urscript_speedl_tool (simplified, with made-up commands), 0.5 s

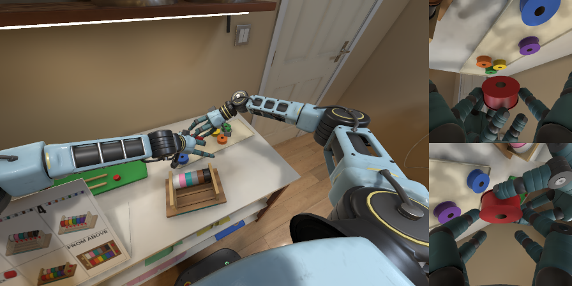R -75 419 445, -81 55 -18, -35 -71 -62, 54, tips 18 -34 131, 19 36 131, -19 29 131, -19 -29 131. L -84 442 405, 26 70 66, -90 -7 43, 112, tips 19 92 116, 19 -95 112, -19 -34 131, -19 35 131. Base. Camera 1362, 0 74 68, 100 0 0

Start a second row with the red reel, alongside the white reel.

right: speedl(in_tool([0.000, 0.000, 0.000, 0.00, 0.00, 0.00]), a=5)
right: rq_move(111)
right: set_thumb([0.000, -0.017, 0.000])
right: set_index([0.000, 0.023, 0.001])
right: set_middle([0.000, 0.012, 0.000])
right: set_ring([0.000, -0.012, 0.000])
left: speedl(in_tool([0.000, 0.000, 0.000, 0.00, 0.00, 0.00]), a=5)
left: rq_move(0)
left: set_thumb([0.000, 0.000, 0.000])
left: set_index([0.000, 0.000, 0.000])
left: set_middle([0.000, 0.000, 0.000])
left: set_ring([0.000, 0.000, 0.000])
set_base([0.000, 0.000, 0.000])
